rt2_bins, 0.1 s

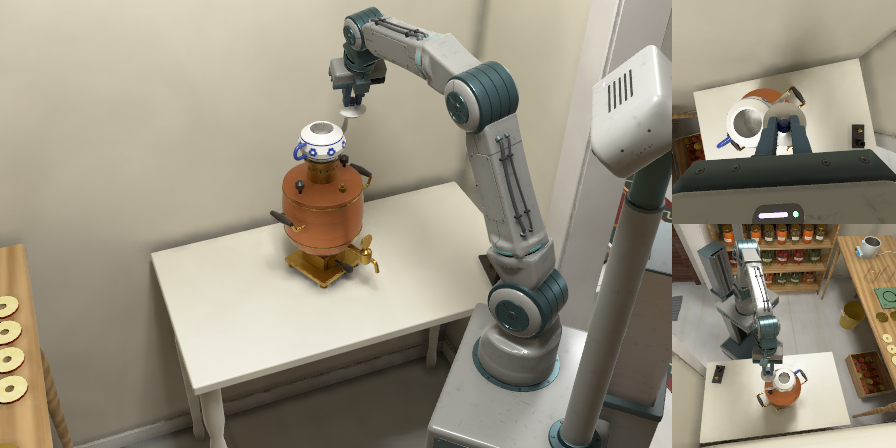R 533 -337 470, 24 -32 -92, -80 -60 0, 16. Base. Camera -27 1106 1356, 30 -72 -62, -92 -38 0

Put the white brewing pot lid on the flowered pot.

0 139 137 127 128 129 136 255 128 128 128
